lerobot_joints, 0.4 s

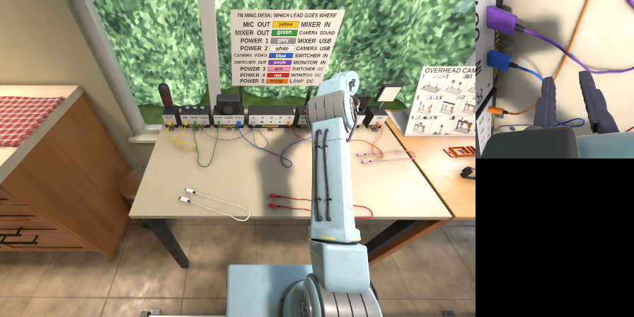R joints 3 62 -36 56 9 81 0, 713 -201 891, 2 -3 -100, -83 -55 0, 26. Torso joints 484. Base. Head 0 49. Camera 18 185 1469, 66 0 -75, 0 -100 0
{"j1.pos": 2.6, "j2.pos": 62.0, "j3.pos": -35.6, "j4.pos": 55.6, "j5.pos": 8.9, "j6.pos": 81.4, "j7.pos": 0.3, "grip.pos": 36, "t1.pos": 484.3, "forward.pos": 0.0, "left.pos": 0.0, "turn_left.pos": 0.0, "pan.pos": 0.1, "tilt.pos": 48.8}

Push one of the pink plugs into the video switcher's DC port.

{"j1.pos": 1.8, "j2.pos": 64.3, "j3.pos": -45.6, "j4.pos": 56.8, "j5.pos": 16.9, "j6.pos": 86.8, "j7.pos": 30.3, "grip.pos": 32, "t1.pos": 483.4, "forward.pos": 0.1, "left.pos": -0.1, "turn_left.pos": 0.0, "pan.pos": 0.0, "tilt.pos": 48.8}
